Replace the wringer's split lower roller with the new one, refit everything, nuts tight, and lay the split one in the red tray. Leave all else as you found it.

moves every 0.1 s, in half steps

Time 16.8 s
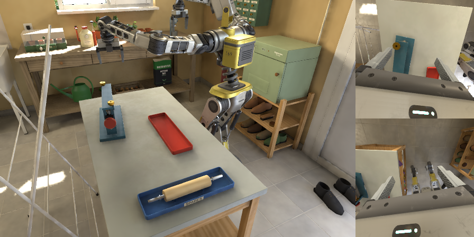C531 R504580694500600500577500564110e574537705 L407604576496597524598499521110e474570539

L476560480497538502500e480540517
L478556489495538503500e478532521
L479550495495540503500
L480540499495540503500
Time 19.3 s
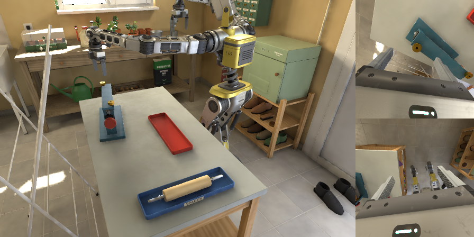C531 R504580694500600500577500564110e574537705 L390617574500600500564500423089e459575562

L503526498500500500460
L505548494500500500472
L507564493
L504562495
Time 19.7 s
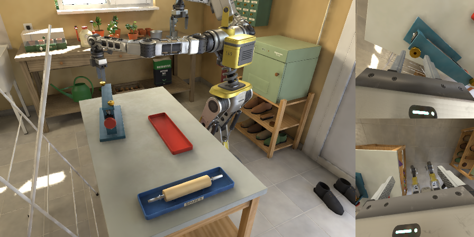C531 R504580694500600500577500564110e574537705 L391628573500600500564500423046e461578558

L502550499
L500534500
L500520500
L500510500
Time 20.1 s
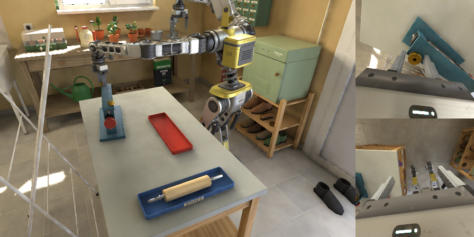C531 R504580694500600500577500564110e574537705 L391635572500600500564500423046e461580557

hold
hold
L500498500500500500460
L500498500500500500460
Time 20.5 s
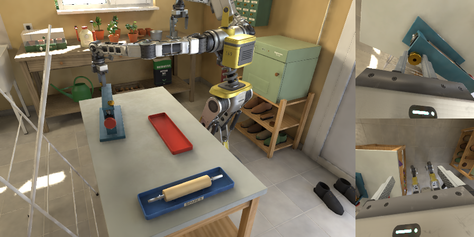C531 R504580694500600500577500564110e574537705 L391635572500600500564500423031e461580557

L500500500500500500465
hold
hold
hold
